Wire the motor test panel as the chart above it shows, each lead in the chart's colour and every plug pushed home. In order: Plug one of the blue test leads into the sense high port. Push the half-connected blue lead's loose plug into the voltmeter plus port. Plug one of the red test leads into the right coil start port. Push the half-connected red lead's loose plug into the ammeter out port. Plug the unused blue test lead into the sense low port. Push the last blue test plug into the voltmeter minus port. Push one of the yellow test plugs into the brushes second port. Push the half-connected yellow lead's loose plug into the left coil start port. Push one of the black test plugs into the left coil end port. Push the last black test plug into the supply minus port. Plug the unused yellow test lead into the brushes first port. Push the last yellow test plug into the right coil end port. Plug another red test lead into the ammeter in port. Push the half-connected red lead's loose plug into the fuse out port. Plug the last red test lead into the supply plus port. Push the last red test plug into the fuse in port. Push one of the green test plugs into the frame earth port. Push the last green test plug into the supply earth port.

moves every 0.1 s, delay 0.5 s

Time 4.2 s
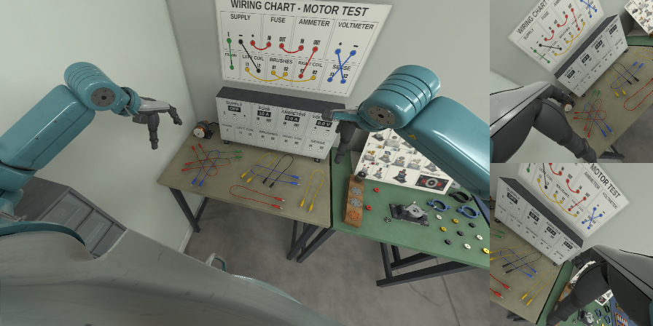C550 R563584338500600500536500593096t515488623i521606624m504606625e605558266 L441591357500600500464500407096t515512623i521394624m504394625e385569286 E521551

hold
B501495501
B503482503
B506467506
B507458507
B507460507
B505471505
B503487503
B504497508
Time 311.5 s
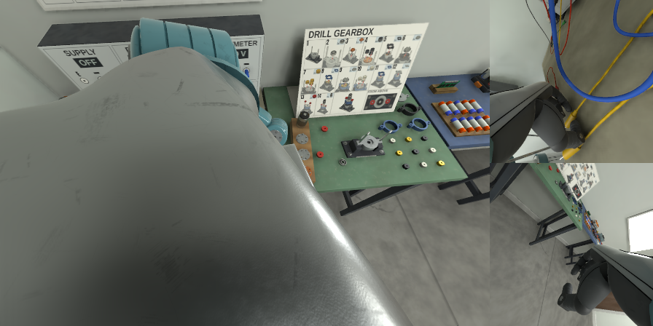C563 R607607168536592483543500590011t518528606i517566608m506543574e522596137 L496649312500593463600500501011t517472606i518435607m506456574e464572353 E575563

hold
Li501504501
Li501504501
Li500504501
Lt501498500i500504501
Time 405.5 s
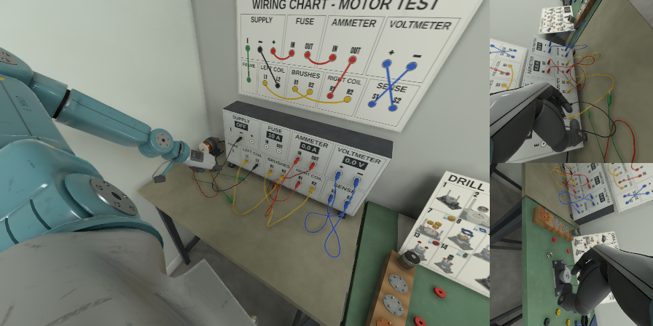C540 R626615222540592503494500600011t518528606i517566608m506543574e567603153 L468611372499587549400500497008t518470606i518437608m506456574e405517320 E546540

L552508469498525495500
L552506468500525495500
L549505469501524495500
L545504473503522495500e515553505
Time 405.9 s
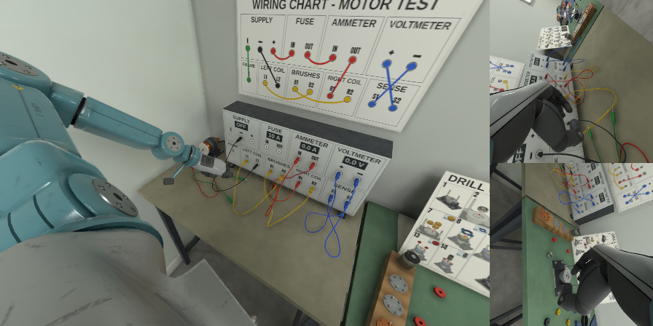C540 R626615222540592503494500600011t518528606i517566608m506543574e567603153 L482615365512589545402503519008t518470606i518437608m506456574e407526325 E546540

L539503479504519495500e516556499
L532503484505515496500e516556493
L526503491506510497500e517554488
L519504497506506498500e517551484
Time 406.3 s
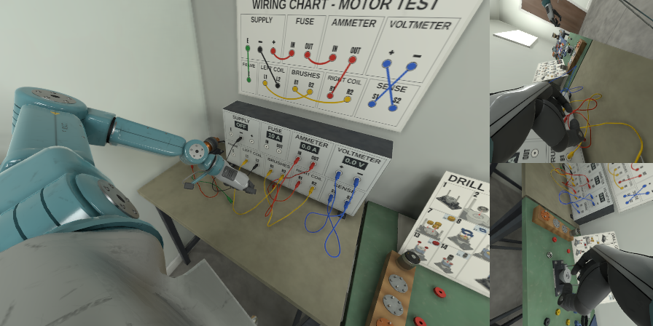C540 R626615222540592503494500600011t518528606i517566608m506543574e567603153 L505618352532588535415510552008t518470606i518437608m506456574e412546330 E546540

L512506502505503500500e517547481
L506509506504500502500e517542478
L501511508503497503500e516537476
L496513507502495503500e513532476
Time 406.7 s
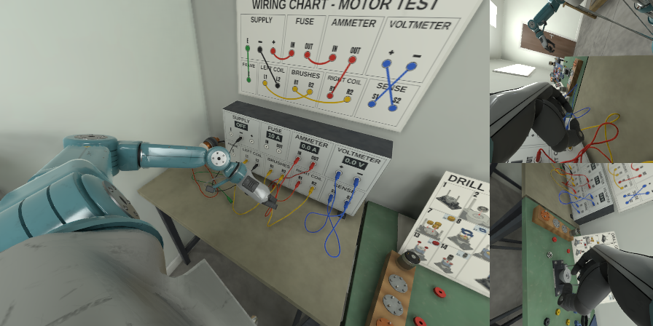C540 R626615222540592503494500600011t518528606i517566608m506543574e567603153 L521619344546583531432510573008t518470606i518437608m506456574e419570328 E546540

L493514507500494504500e511527478
L492513506499495504500e510521481
L492511504499496504500e509515484
L494508502500496503500e506511488
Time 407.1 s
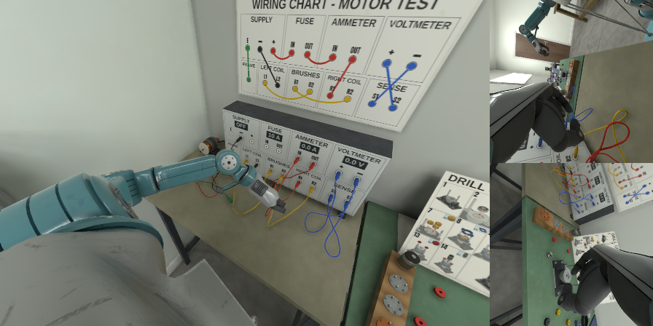C540 R626615222540592503494500600011t518528606i517566608m506543574e567603153 L526622345546581535435505576008t518470606i518437608m506456574e426588319 E546540

L496504501500497502500e503506493
hold
L500500500
hold
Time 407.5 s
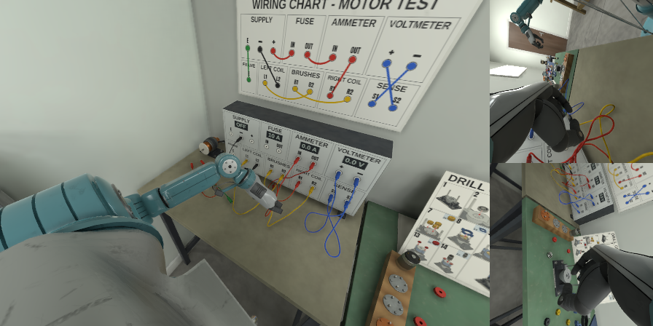C540 R626615222540592503494500600011t518528606i517566608m506543574e567603153 L523628348539584538429501571008t518470606i518437608m506456574e430597311 E546540

hold
L505510502
L509519503
L509522504
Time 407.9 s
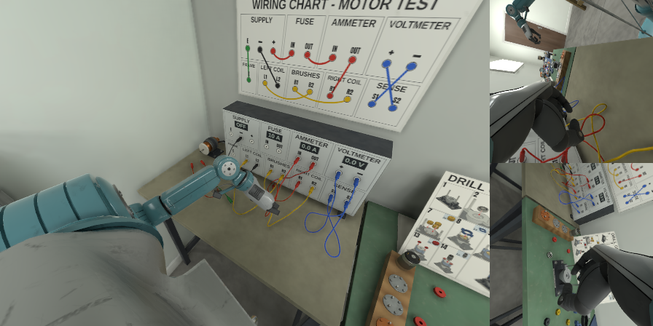C540 R626615222540592503494500600011t518528606i517566608m506543574e567603153 L521630349536585539427500568008t518470606i518437608m506456574e431599309 E546540

L507519505
L505515504
L503511504
L502508503
L501505501
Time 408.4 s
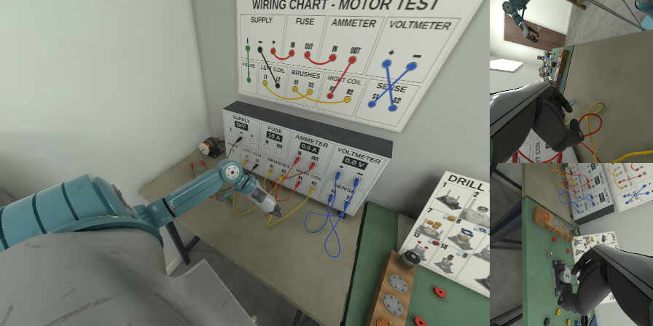C540 R626615222540592503494500600011t518528606i517566608m506543574e567603153 L524636350536585539427500568008t518470606i518437608m506456574e434600309 E546540

L501502500
hold
hold
hold
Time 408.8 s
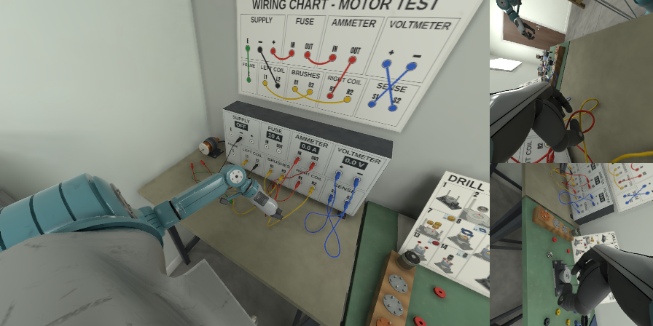C540 R626615222540592503494500600011t518528606i517566608m506543574e567603153 L525641351536585539427500568008t518470606i518437608m506456574e437601309 E546540

L499500500500501500500t500495500i500505500
L499499500
Li501505500
Lt500498500i501506500
L499497499
L498493497t500498500i501506499
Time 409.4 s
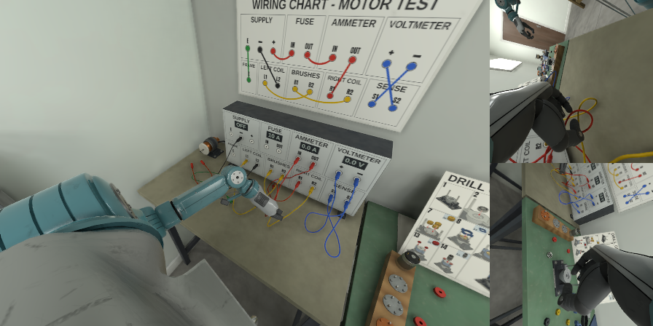C540 R626615222540592503494500600011t518528606i517566608m506543574e567603153 L526642351536585539427500568008t518470606i518437608m506456574e437602309 E546540

L498488494499500500500t500498500i501505499
L498482491499501500500t500497500i500505499
L499476488499502501500t500497500i500505499
L500473487499503501500t500495499
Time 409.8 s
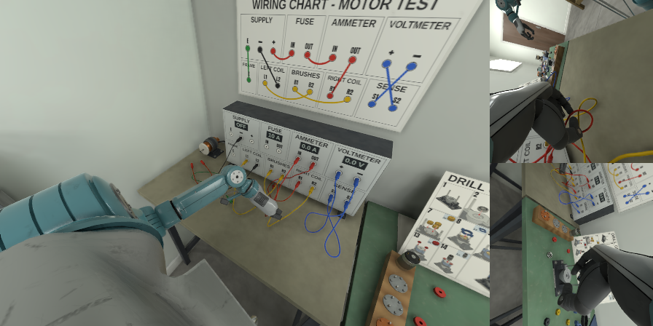C540 R626615222540592503494500600011t518528606i517566608m506543574e567603153 L525641351537585538428500569000t518464606i519444608m506456574e437601309 E546540

L501471485498505502500t500495497i501506496e501496507
L502469484498506502500t502484489i504515488m500500497
L503468483497506502500t504476482i506522480
L503469483497505502500t504474480i506524478m500500497
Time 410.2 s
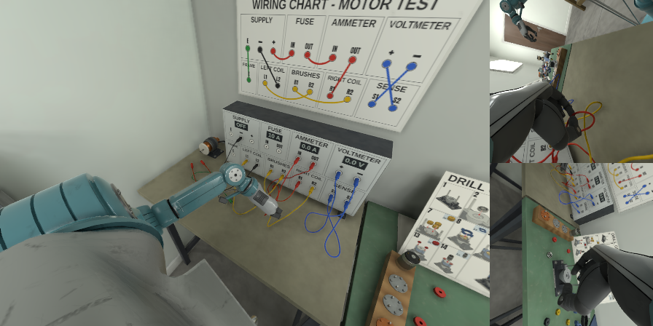C540 R626615222540592503494500600011t518528606i517566608m506543574e567603153 L524635348537585537428500570000t518463607i519448609m506456574e434600310 E546540

L503469483498505503500t504476483i506521482m500500497
L503469483498506503500i505521482m500500497
L503470484498506502500t504476482m500500497
L502473485498505502500i505522481m500500497
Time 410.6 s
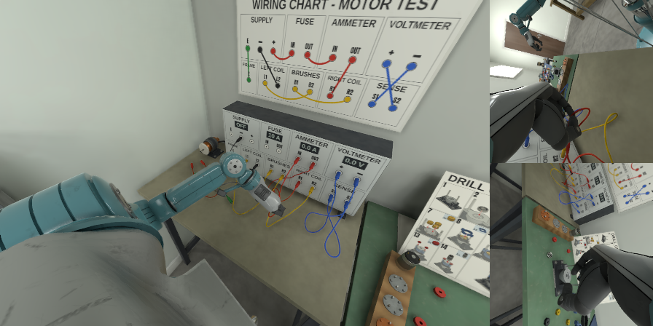C540 R626615222540592503494500600011t518528606i517566608m506543574e567603153 L525622342537587533433500574000t518462606i519448608m506456572e435597314 E546540

L501479486498504502500i506522480m500500497
L500485487498503501500t505475480m500500497
L500492495m500500497
L500498498m500499498
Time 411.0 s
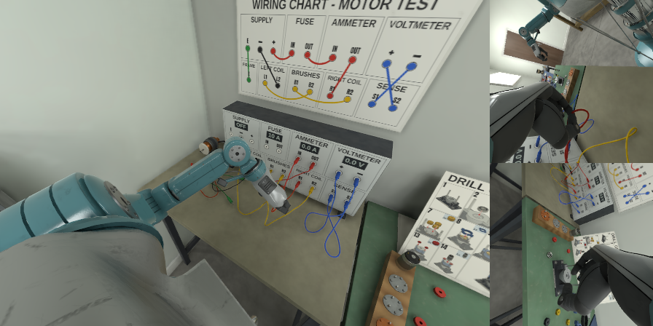C540 R626615222540592503494500600011t518528606i517566608m506543574e567603153 L526609334536589528439500579000t518459605i520452607m506456568e438594320 E546540

hold
Li506522479m500499499
hold
hold
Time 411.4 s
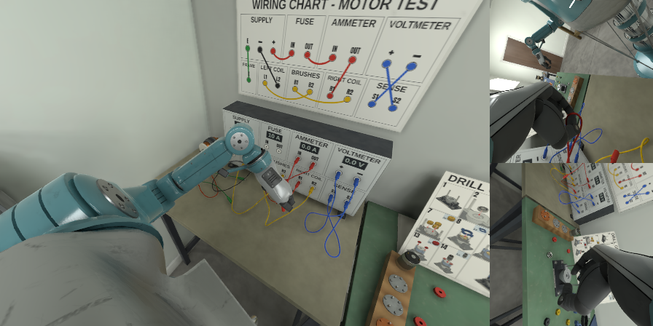C540 R626615222540592503494500600011t518528606i517566608m506543574e567603153 L527601330535591524443500582000t517459606i520452607m506456565e441592323 E546540

hold
hold
hold
hold
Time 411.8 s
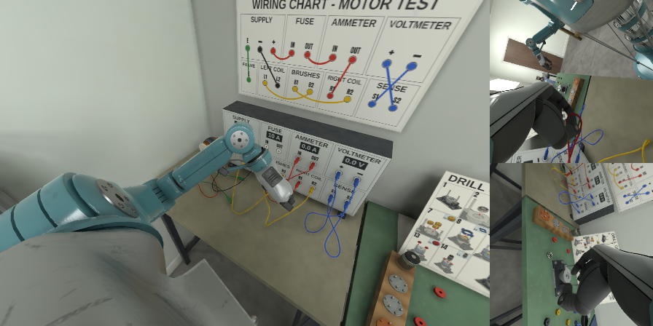C540 R626615222540592503494500600011t518528606i517566608m506543574e567603153 L527601330535591524443501582000t517459606i520452607m506455563e441592323 E546540

hold
hold
hold
hold
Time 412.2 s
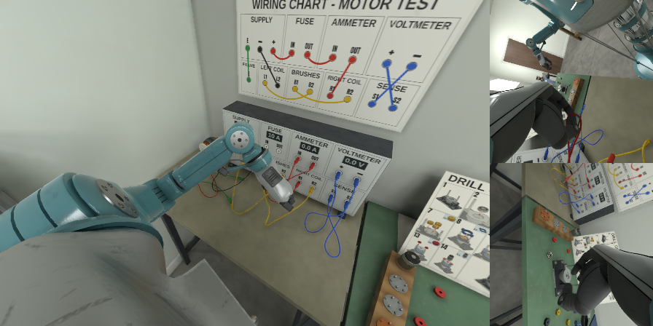C540 R626615222540592503494500600011t518528606i517566608m506543574e567603153 L527601330535591524443501582000t517459606i520452607m506455563e441592323 E546540

hold
hold
hold
hold
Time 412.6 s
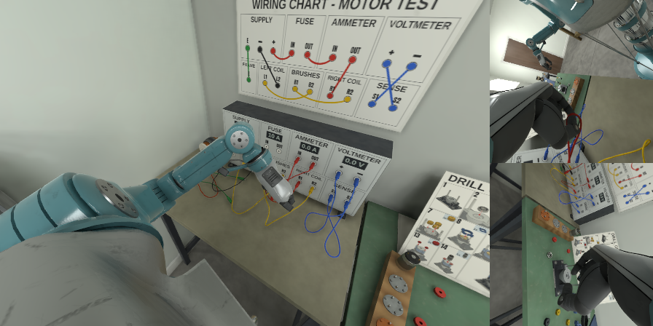C540 R626615222540592503494500600011t518528606i517566608m506543574e567603153 L527601330535591523443501582000t517459606i520452607m506455563e441592323 E546540

hold
hold
hold
hold
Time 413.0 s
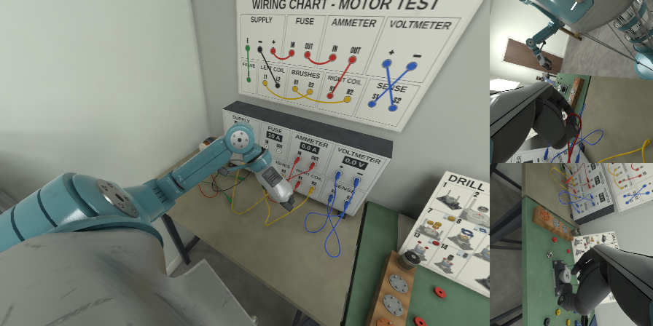C540 R626615222540592503494500600011t518528606i517566608m506543574e567603153 L527601330535591523443501582000t517459606i520452607m506455563e441592323 E546540

hold
hold
hold
hold
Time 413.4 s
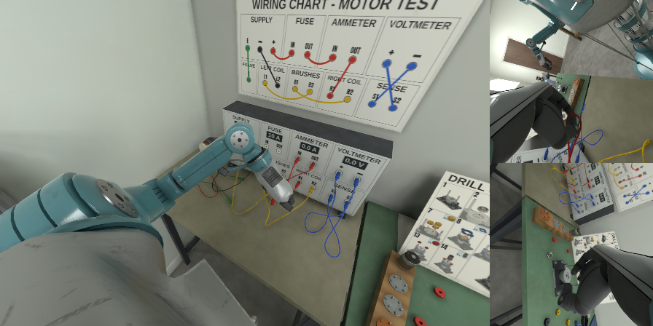C540 R626615222540592503494500600011t518528606i517566608m506543574e567603153 L527601330535591523443501582000t517459606i520452607m506455563e441592323 E546540

hold
hold
hold
hold
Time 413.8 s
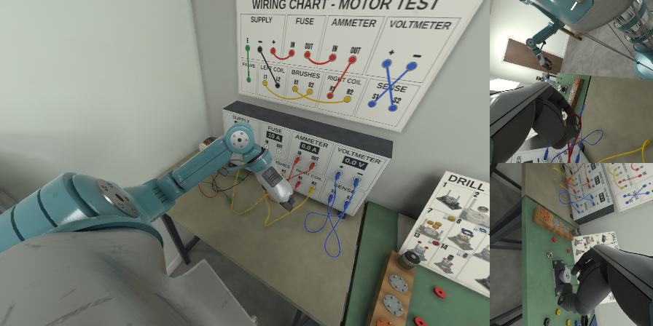C540 R626615222540592503494500600011t518528606i517566608m506543574e567603153 L527601330535591523443501582000t517459606i520452607m506455563e441592323 E546540

hold
hold
hold
hold
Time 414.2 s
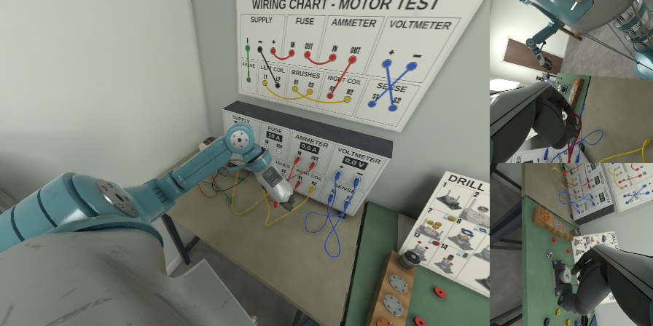C540 R626615222540592503494500600011t518528606i517566608m506543574e567603153 L527601330535591523443501582000t517459606i520452607m506455563e441592323 E546540

hold
hold
hold
hold
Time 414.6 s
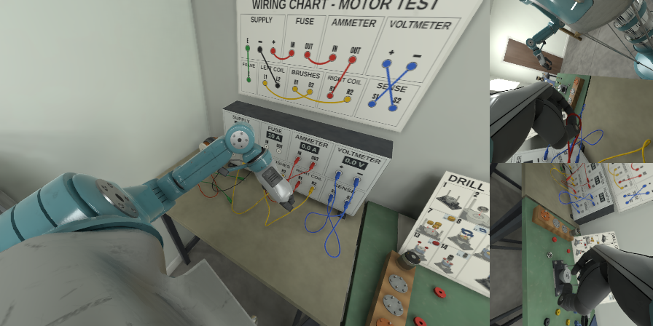C540 R626615222540592503494500600011t518528606i517566608m506543574e567603153 L527601330535591523443501582000t517459606i520452607m506455563e441592323 E546540

hold
hold
hold
hold
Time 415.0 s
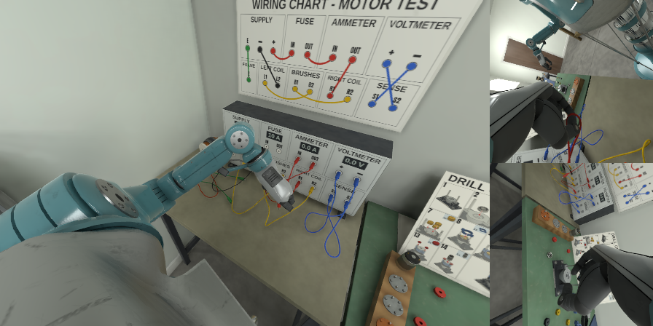C540 R626615222540592503494500600011t518528606i517566608m506543574e567603153 L527601330535591523443501582000t517459606i520452607m506455563e441592323 E546540

hold
hold
hold
hold
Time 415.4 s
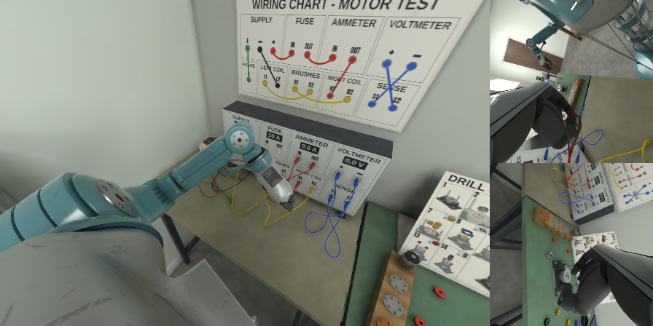C540 R626615222540592503494500600011t518528606i517566608m506543574e567603153 L527601330535591523443501582000t517459606i520452607m506455563e441592323 E546540

hold
hold
hold
hold
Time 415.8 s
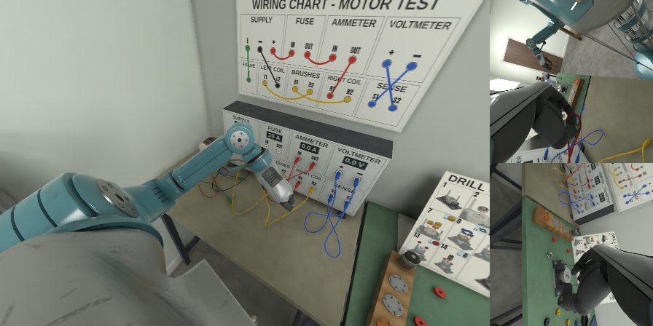C540 R626615222540592503494500600011t518528606i517566608m506543574e567603153 L527601330535591523443501582000t517459606i520452607m506455563e441592323 E546540

hold
hold
hold
L502501496
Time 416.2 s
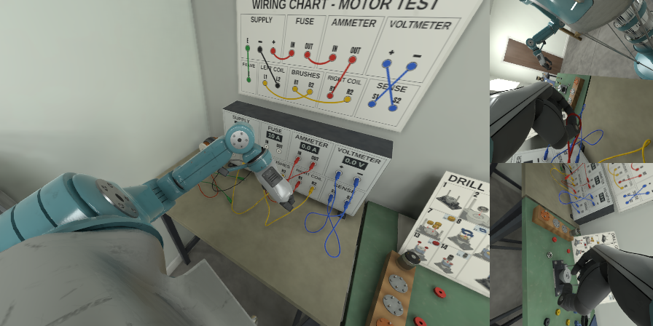C540 R626615222540592503494500600011t518528606i517566608m506543574e567603153 L527601330535591523443501582000t517459606i520452607m506455563e441592323 E546540

L505503492
L509505486500499500500
L511507481e509510492
L512508477500498500500
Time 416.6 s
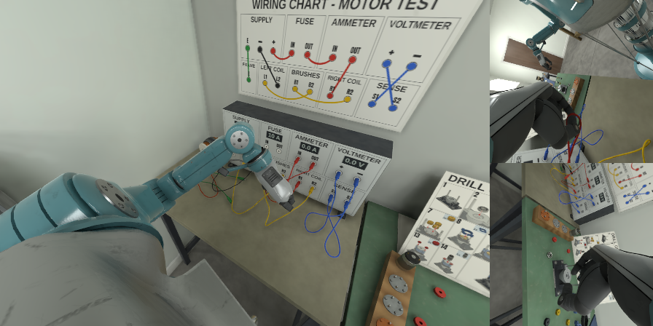C540 R626615222540592503494500600011t518528606i517566608m506543574e567603153 L527601330535591523443501582000t517459606i520452607m506455563e441592323 E546540

L513509475
L513509472500499500500
L513508469501499500500
L512507466501499499500t510475481i505518480
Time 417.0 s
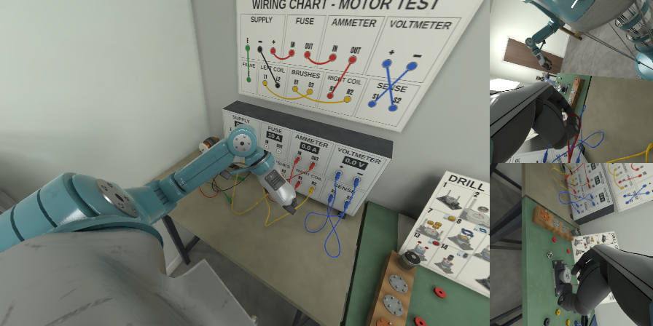C540 R626615222539592503494500600011t518528606i517566608m506543574e567603153 L530603327535591524442501582000t517459606i520452607m506455563e444594321 E546540

L513508471501498499500t510480487i502508493
L513509471i500504500
L514508468500499499500
L513507467501499499500t511480485i501504497e513513484
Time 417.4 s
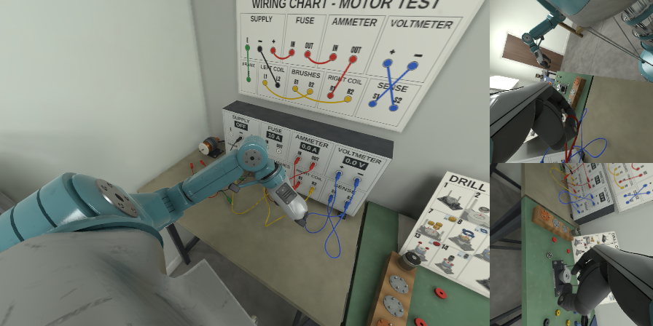C540 R626615221539592502494500600011t518528606i517566608m506543574e567603152 L536607318533591524440501580000t512456603i521460602m506455562e448598317 E546540

L512508478502497500500t511482486i502505495e512511485
L510508488
L507505493i501504496
L503502495t507509505i496481512m500501504
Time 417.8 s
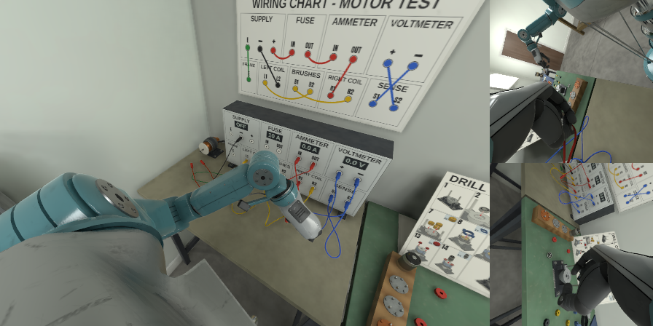C540 R626615221539592502494500600011t518528606i517566608m506543574e567603152 L541611309533591525439501579000t511452602i523467597m506455562e453602313 E546540

L501500498i497480512m500502507
Lt506510504m500501508
Li498485508m500500506
Lm500500504
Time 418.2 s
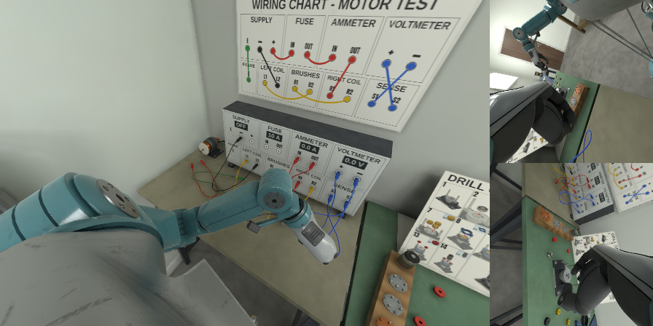C540 R626615222540592503494500600011t518528606i517566608m506543574e567603153 L546614301532591527437500577000t511448602i523468596m506455562e457605309 E546540

Lm500500503
hold
L500500498
L500500495500499500500
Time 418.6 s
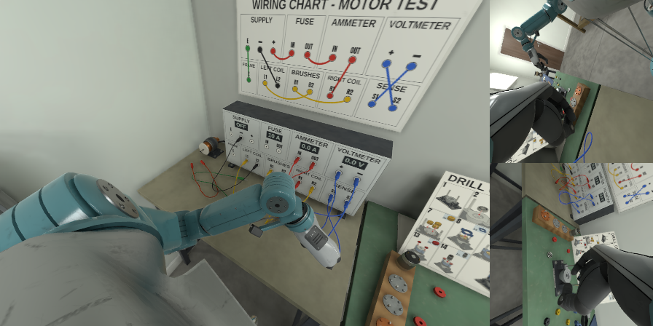C540 R626615222540592503494500600011t518528606i517566608m506543574e567603153 L547614301532591527437500577000t511455606i521459600m506456570e457605309 E546540

L500501494
L500501494
L500500494
L500500494
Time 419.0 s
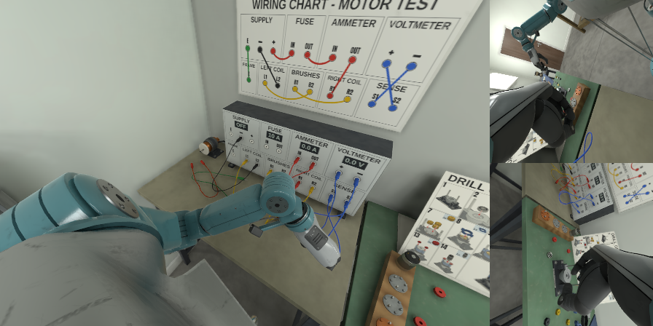C540 R626615222540592503494500600011t518528606i517566608m506543574e567603153 L547614301532591527437500577000t511455606i521458600m506456574e457605309 E546540

L500500494500499500500
L500500494
L500500494
L500501494
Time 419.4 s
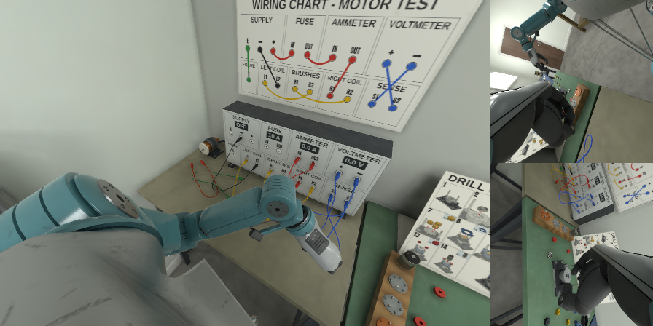C540 R626615222540592503494500600011t518528606i517566608m506543574e567603153 L547614298532591527436500577000t511455606i521458600m506456574e458606308 E546540

L500501494
L500500494500499500500
L500500494
L500500494
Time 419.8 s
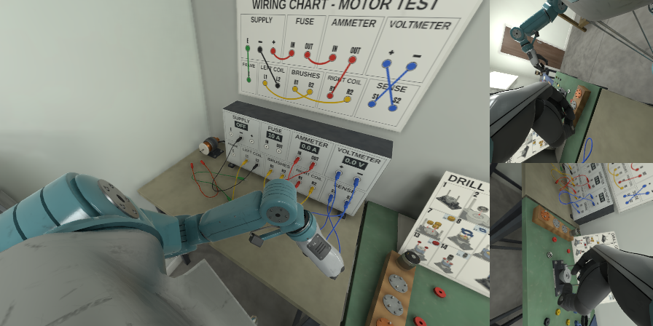C540 R626615222540592503494500600011t518528606i517566608m506543574e567603153 L547614296532591527435500576000t511455606i521458600m506456574e458606307 E546540

L500500494
L500500494
L499501494500499500500t505504501i499489507
L499501494
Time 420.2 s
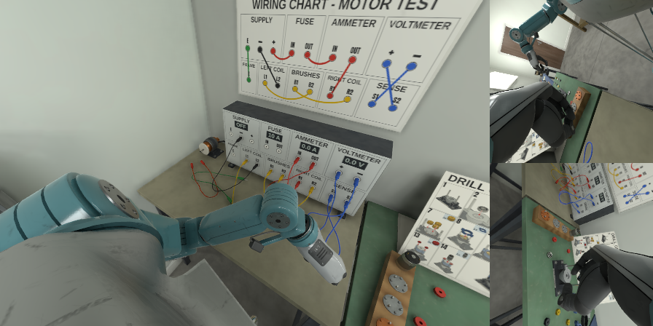C540 R626615222540592503494500600011t518528606i517566608m506543574e567603153 L547614293532591528435500576000t511455606i521458600m506456574e458607306 E546540

L500501494i500489507
L500500495
L500500495500499500500
L500500495
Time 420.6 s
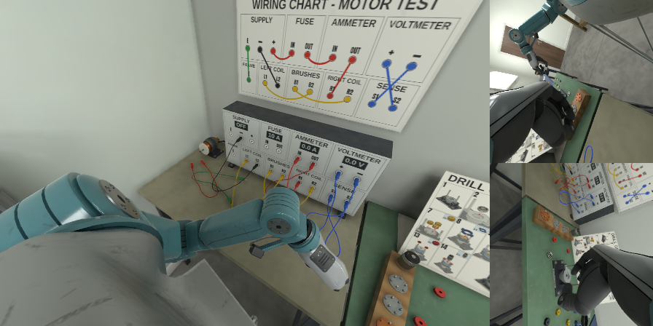C540 R626615222540592503494500600011t518528606i517566608m506543574e567603153 L547615291532591528434500575000t511455606i521458600m506456574e459608304 E546540

hold
hold
hold
hold
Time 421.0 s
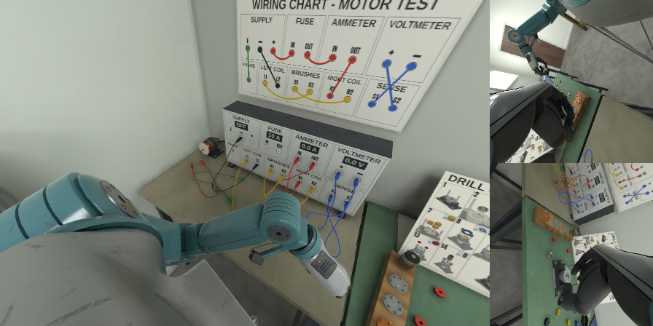C540 R626615222540592503494500600011t518528606i517566608m506543574e567603153 L546615288531591528434500575000t511456606i521456600m506456574e459608303 E546540

hold
hold
hold
hold
hold
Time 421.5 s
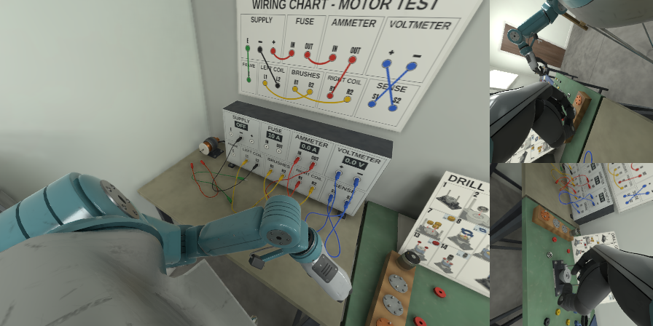C540 R626615222540592503494500600011t518528606i517566608m506543574e567603153 L546615287531591528433500574000t511456607i521455601m506456574e459609302 E546540

hold
hold
hold
Lt505504501
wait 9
Lt505500499i500495505
Lt505499499m500500498
L496501504500502499500t505501499i500494504
L490501510500506499500t504508500i500488505m500500499
L479503521501511499500t503514501i499482505m500500502e473490517
L469505532501517498500t503514500i499483503e460482524
L462506540501521498500t502509500e451474528
